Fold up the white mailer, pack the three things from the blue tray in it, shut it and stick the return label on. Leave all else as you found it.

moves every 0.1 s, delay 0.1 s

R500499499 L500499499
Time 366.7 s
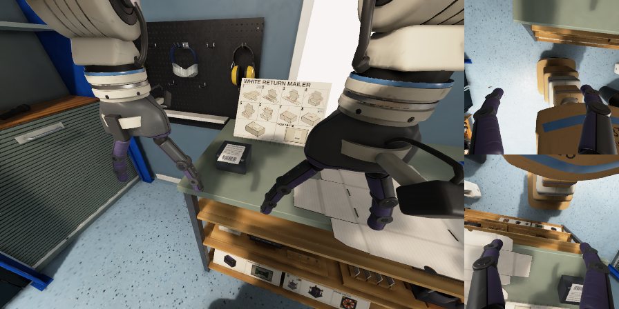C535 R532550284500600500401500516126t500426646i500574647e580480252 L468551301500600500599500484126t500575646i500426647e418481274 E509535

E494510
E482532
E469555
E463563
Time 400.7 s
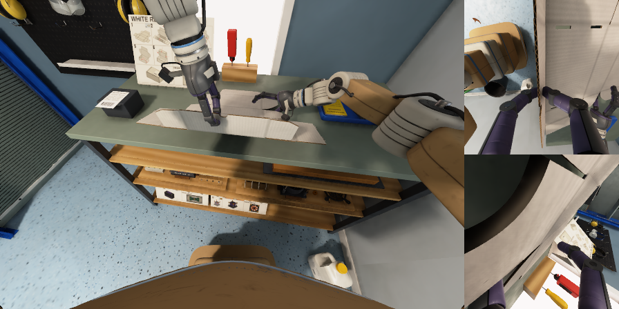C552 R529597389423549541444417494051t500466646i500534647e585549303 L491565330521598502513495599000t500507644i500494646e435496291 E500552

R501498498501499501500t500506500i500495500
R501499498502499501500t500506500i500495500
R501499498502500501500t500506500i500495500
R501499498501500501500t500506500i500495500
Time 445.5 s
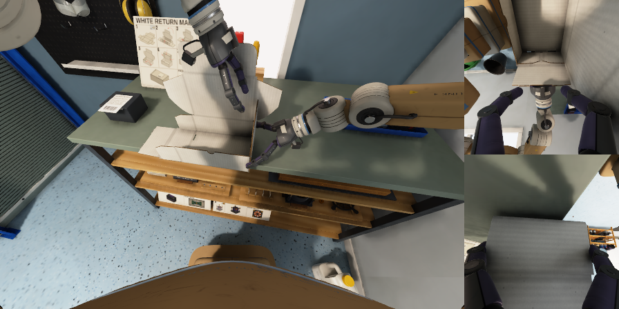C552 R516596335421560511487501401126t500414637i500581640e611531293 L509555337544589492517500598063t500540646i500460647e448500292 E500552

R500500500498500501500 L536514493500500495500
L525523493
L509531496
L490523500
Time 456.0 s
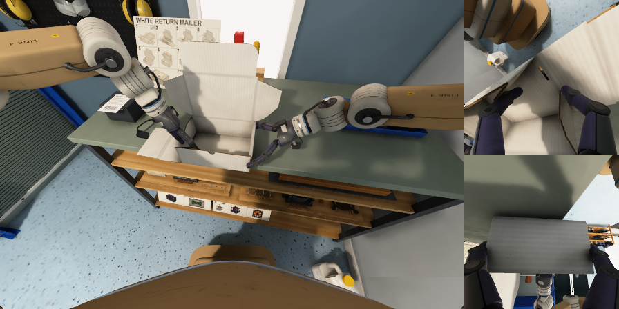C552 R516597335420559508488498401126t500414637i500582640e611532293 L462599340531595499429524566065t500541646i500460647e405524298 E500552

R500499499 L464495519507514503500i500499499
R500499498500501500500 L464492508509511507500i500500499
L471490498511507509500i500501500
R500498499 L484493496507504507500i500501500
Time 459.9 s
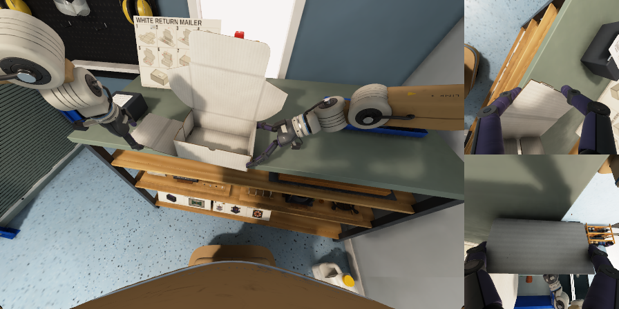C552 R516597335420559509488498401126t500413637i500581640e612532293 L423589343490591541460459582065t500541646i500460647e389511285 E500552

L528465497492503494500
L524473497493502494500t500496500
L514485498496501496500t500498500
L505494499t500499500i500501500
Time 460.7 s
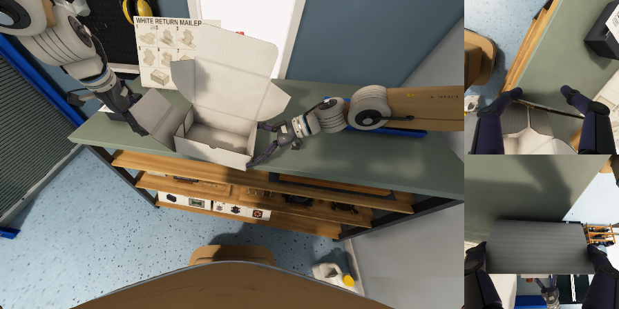C552 R516597335420559509487498401126t500412636i500580641e612532293 L434576342500595531461471587064t500540646i500459647e395501283 E500552

L519507506492496493500
R500499498500498499500i500461508 L523510503494494491500
Rt500520509i500467508 L523511497496493490500
Rt500497502i500516497 L519512492498493491500
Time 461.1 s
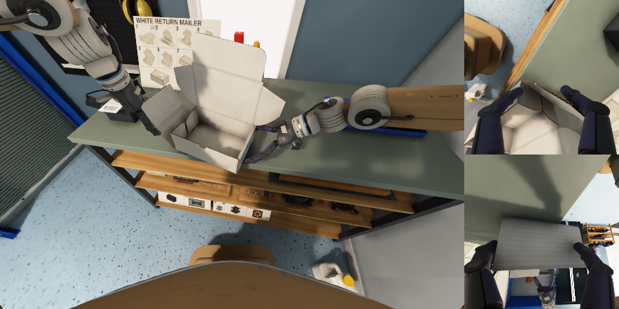C552 R516597335420559508488498401108t500429643i500553648e611532293 L442580343509597523453484587062t500540646i500461647e399503287 E500552

Rt500488498i500532494 L514512493498493492500i500499500
Ri500534491 L506508496499495495500
Rt500497499 Lt500501499
Ri500504498 L500500498500500499500
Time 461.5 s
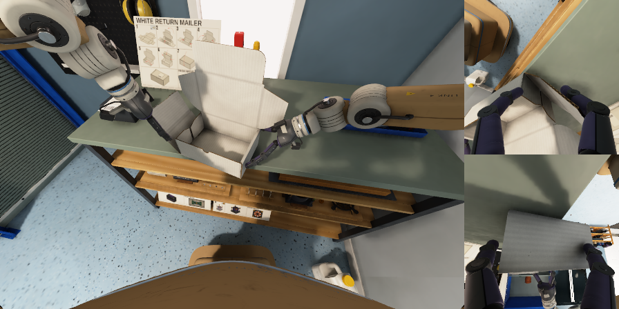C552 R516597335420559508489498401126t500420643i500582643e611532293 L447584341516596522444491582063t500540646i500461647e397508289 E500552

Ri500497501
Ri500495502
Rt500504503i500495503 Lt500499500
R508497497t500513503i500487504 L491498502
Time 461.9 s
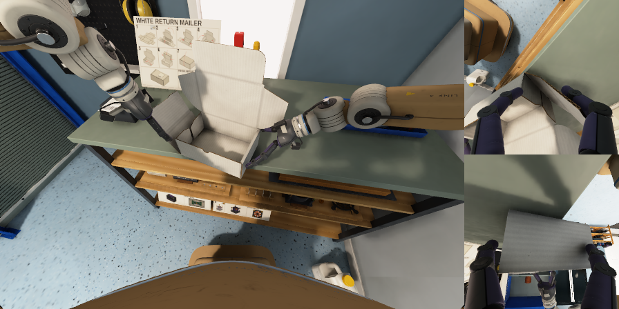C552 R516597335420559508489498401126t500420643i500581643e611532293 L447585341517596522444491582064t500541645i500461647e397508289 E500552

R519494495t500512503 L479497506
R528492494i500489502 L471496508
R535491493i500486501 L468495508
R537490492i500487500 L468495508
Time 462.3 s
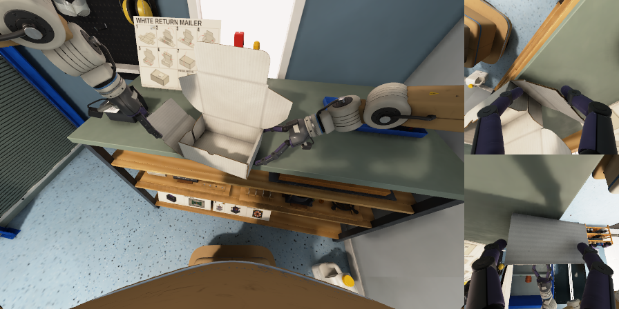C552 R525595333420559508489498401119t500432646i500568646e617531289 L438584344517596521444491583064t500541646i500461647e393509287 E500552

R539490492t500507500i500488500 L468496509
R535488490499501499500t500509500i500488500 L469496509
R529486487498503497500t500509499i500488500 L471496509
R513484483497505494500t500508499i500488500e510484484 L480497505
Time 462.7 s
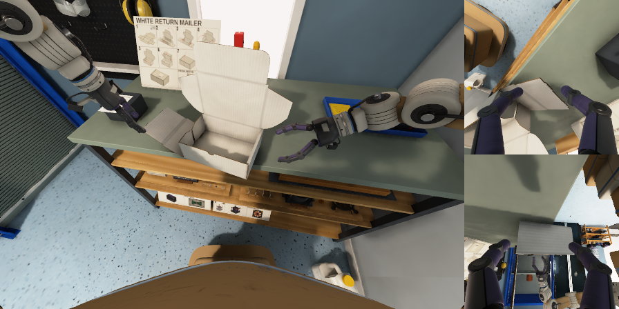C552 R541590329421560509487498401096t500440647i500552647e627529278 L424582349517596521444492583064t500541646i500461647e389510284 E500552

R495482480497507492500t500507500i500488500 L492498501
R484482479496509490500t500508500i500488500
R480482479496510490500t500509500i500488500
R476482480496509490500t500509500i500488500
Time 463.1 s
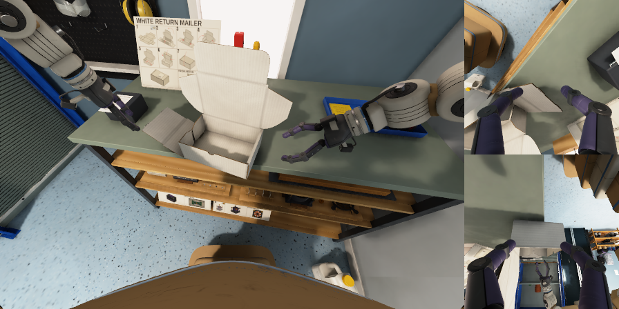C552 R539584322430570515474495403072t500449646i500538647e629521273 L420582350517596522444491583064t500541646i500461647e389510284 E500552

R473482481496508490500t500509500i500490500
R468485485497507490500t500509500i500495500
R464487489498506491500t500511500i500496500e455465522
R461490494499504492500t500512500i500498500e450468520
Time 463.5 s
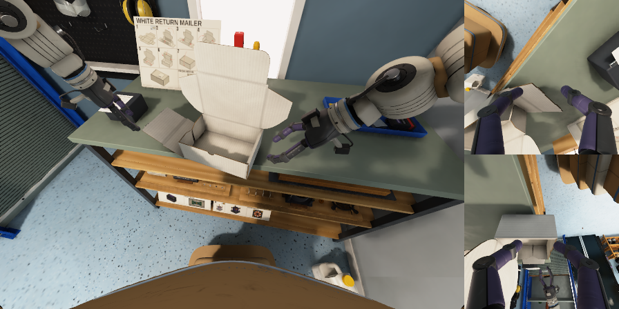C552 R527577315444580520462496408051t500461646i500528647e619509279 L420582350517596522444491583064t500541646i500461647e389510284 E500552

R460492497500502493500t500505500i500497500
R461496500500501494500t500511497i500481494
R461500502499501495500t500502500i500499500
R463506505499501496500t500511498i500489497
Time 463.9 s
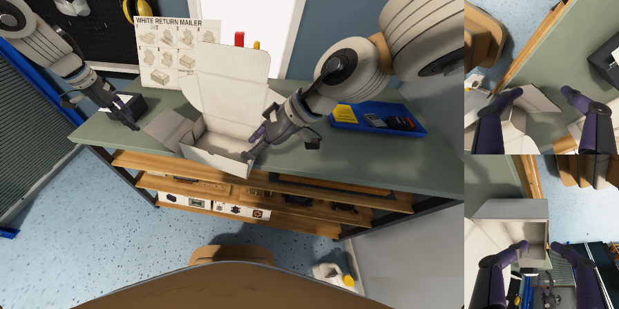C552 R510575315453586521459499409029t500473645i500518644e597497287 L420582350517596522444491582064t500541646i500461647e389510284 E500552

R465510509t500500501i500510502
R470511509500500499500
R477509508500500499500i500509502e471505507
R486505504 L501498498
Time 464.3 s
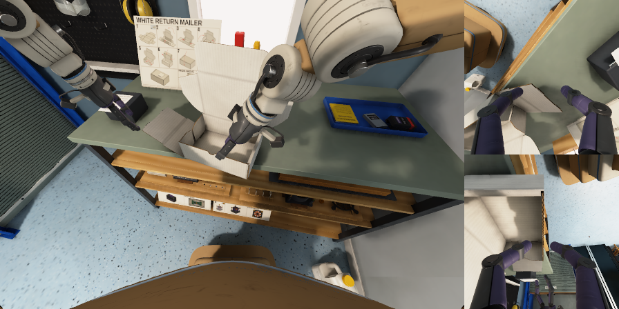C552 R495580318457588519458500409033t500475645i500524646e578498293 L421582350517596522444491582064t500541646i500461647e389510284 E500552

R496500501
hold
hold
hold
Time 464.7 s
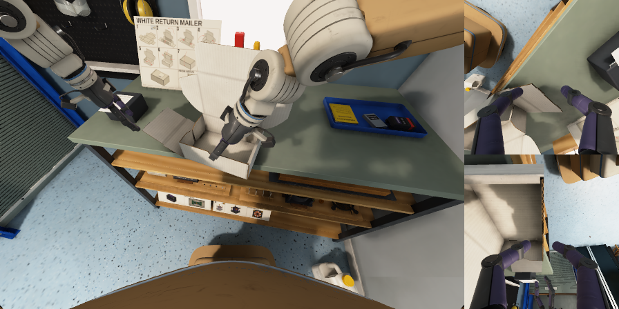C552 R493581319457588520458500409035t500474646i500526646e573499293 L421582350517596522444491583064t500541646i500461647e389510284 E500552

hold
hold
R503499499
hold
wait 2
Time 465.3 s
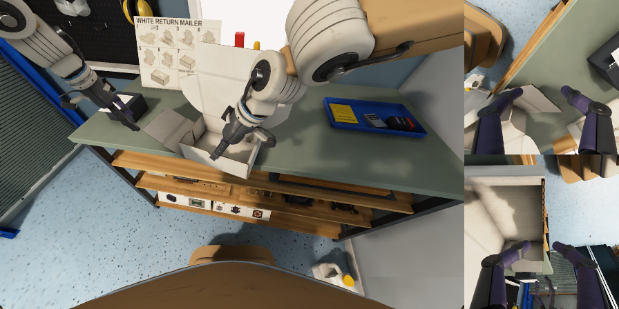C552 R493581319457588520458500409035t500474646i500526646e574499293 L420582350517596522444491583064t500541646i500461647e389510284 E500552

R503511498500499500500t500504500i500495500
R506524498500497500500
R507528498500497500500t500504500
R506524498500497500500t500504500i500495500
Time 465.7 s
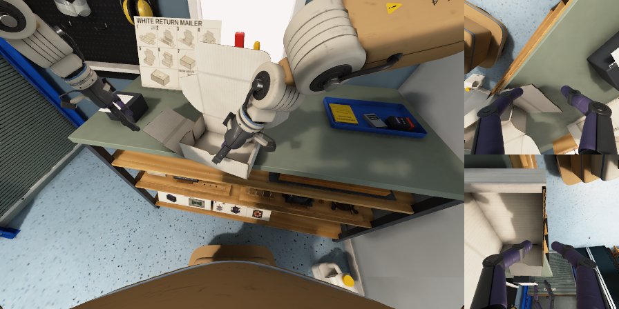C552 R494587319457588519460500408030t500477646i500523646e574502296 L420582350517596522444491582064t500541646i500461647e389510284 E500552

R504515498t500504500i500495500
Rt500504500
Rt500504500i500495500
Rt500504500i500495500
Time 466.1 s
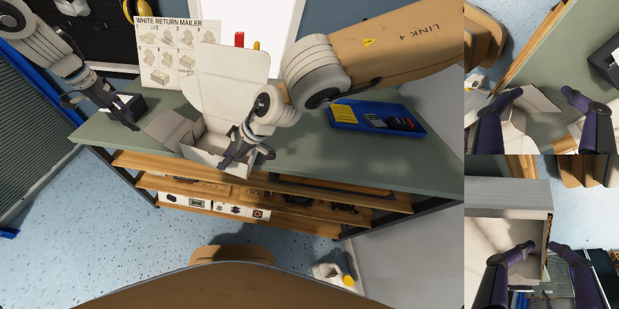C552 R495594319457588517463500407020t500481646i500518646e575507298 L420582350517596522444491583064t500541646i500461647e389510284 E500552

Rt500504500i500495500
Rt500504500i500495500
Rt500504500i500495500
R504499500t500504501i500495500
